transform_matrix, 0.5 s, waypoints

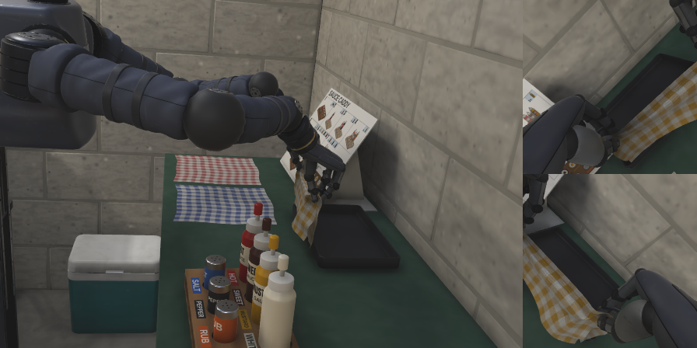R 626 -77 154, 5 1 -100, 98 22 5, 0, tips 16 35 125, 24 48 125, 7 46 125, -10 43 56, -22 42 51. L 624 129 153, 5 -2 -100, -98 20 -5, 0, tips 16 -43 123, 22 -57 125, 5 -58 125, -13 -53 122, -28 -55 109. Base. Camera 300 -1231 605, 15 93 -33, 99 -13 9
right matrix: -0.216 0.975 0.049 0.626 0.976 0.216 0.013 -0.077 0.002 0.051 -0.999 0.154; gripper: 0.000; thumb: 0.016 0.035 0.125; index: 0.024 0.048 0.125; middle: 0.007 0.046 0.125; ring: -0.010 0.043 0.056; little: -0.022 0.042 0.051
left matrix: -0.203 -0.978 0.049 0.624 -0.979 0.202 -0.016 0.129 0.005 -0.052 -0.999 0.153; gripper: 0.000; thumb: 0.016 -0.043 0.123; index: 0.022 -0.057 0.125; middle: 0.005 -0.058 0.125; ring: -0.013 -0.053 0.122; little: -0.028 -0.055 0.109
base: 0.000 0.000 0.000

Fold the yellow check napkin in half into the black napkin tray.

right matrix: -0.211 0.976 0.050 0.657 0.977 0.211 0.009 -0.076 -0.002 0.051 -0.999 0.134; thumb: 0.017 0.058 0.117; index: 0.021 0.038 0.121; middle: 0.005 0.039 0.120; ring: -0.010 0.042 0.056; little: -0.021 0.041 0.052
left matrix: -0.200 -0.978 0.052 0.655 -0.980 0.200 -0.012 0.135 0.002 -0.053 -0.999 0.133; thumb: 0.017 -0.057 0.116; index: 0.021 -0.047 0.122; middle: 0.005 -0.054 0.123
